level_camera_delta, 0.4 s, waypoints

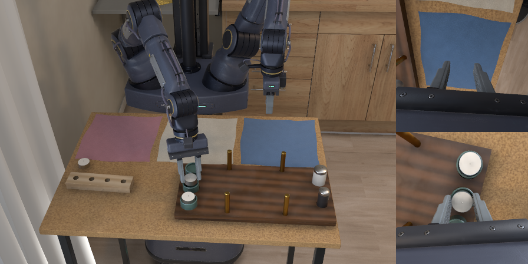R -53 956 1028, 6 96 -27, -98 0 -20, 37. L 198 880 1269, 0 100 0, 10 0 100, 41. Base. Camera 1026, -2 61 79, 100 3 0

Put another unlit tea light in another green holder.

R500505501500500500497 L500500500 B500500500
